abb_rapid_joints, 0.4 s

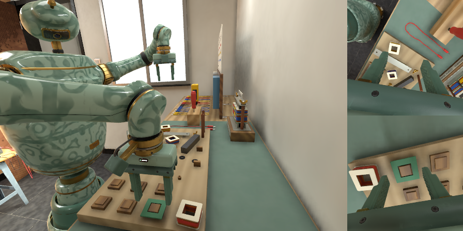R joints 107 47 -108 92 123 -92 -20, 533 -280 72, -1 1 -100, -100 -1 1, 60. L joints 125 60 -88 112 162 -136 37, 420 291 286, 1 0 -100, 93 37 1, 60. Torso joints 293. Base. Camera 665 -562 348, -24 93 -29, 97 23 -7
T_ROB_R: MoveAbsJ [106.6,47.2,-108.4,91.5,122.7,-91.8,-20.3], vmax, fine, tool0;
T_ROB_R: g_MoveTo 60.3;
T_ROB_L: MoveAbsJ [124.7,60.4,-88.4,111.9,161.8,-135.7,37.2], vmax, fine, tool0;
T_ROB_L: g_MoveTo 60.0;
Set_torso [292.9];
Set_base [0.0,0.0,0.0];

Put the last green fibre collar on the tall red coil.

T_ROB_R: MoveAbsJ [105.2,47.4,-108.2,91.7,120.8,-90.2,-20.7], vmax, fine, tool0;
T_ROB_L: MoveAbsJ [124.6,60.4,-88.4,111.8,161.8,-135.7,37.2], vmax, fine, tool0;
Set_base [0.0,-0.1,0.0];
